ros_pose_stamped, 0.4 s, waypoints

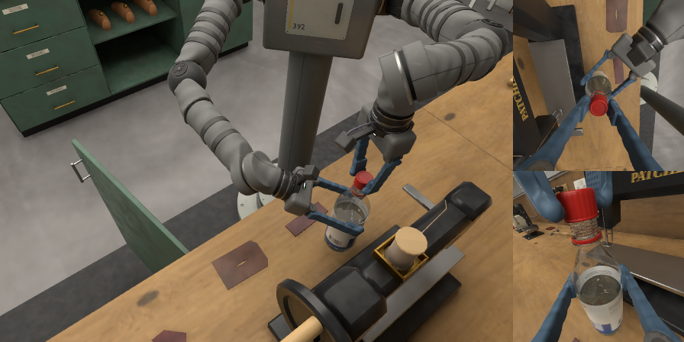R 646 140 1013, 2 94 -33, 100 -3 0, 74. L 645 130 1139, 0 0 -100, -86 -51 0, 32. Camera 1120 -23 1728, -61 -8 -79, -16 99 2
right_pose: {position: {x: 0.6458, y: 0.1401, z: 1.0130}, orientation: {x: -0.585, y: -0.569, z: -0.412, w: 0.405}}
right_gripper: {position: 0.0742}
left_pose: {position: {x: 0.6445, y: 0.1303, z: 1.1387}, orientation: {x: -0.869, y: 0.495, z: 0.001, w: 0.000}}
left_gripper: {position: 0.0325}

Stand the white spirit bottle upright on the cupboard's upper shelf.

right_pose: {position: {x: 0.6457, y: 0.1401, z: 1.0130}, orientation: {x: -0.585, y: -0.568, z: -0.413, w: 0.404}}
right_gripper: {position: 0.0647}
left_pose: {position: {x: 0.6446, y: 0.1306, z: 1.1270}, orientation: {x: -0.869, y: 0.495, z: 0.001, w: 0.000}}
left_gripper: {position: 0.0229}
